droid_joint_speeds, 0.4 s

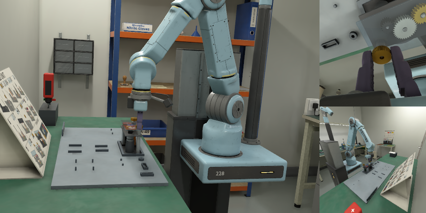R joints 61 14 -18 133 -2 39 5, 142 -333 114, 0 0 -100, -99 16 0, 23. Torso joints 498. Base. Camera 1244 -527 383, -96 23 -18, 22 97 6

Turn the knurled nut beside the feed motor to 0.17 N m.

[-0.34, 0.08, -0.47, -0.05, 0.22, 0.06, 1.85, 0.76, -0.001, 0.000, 0.000, 0.000]
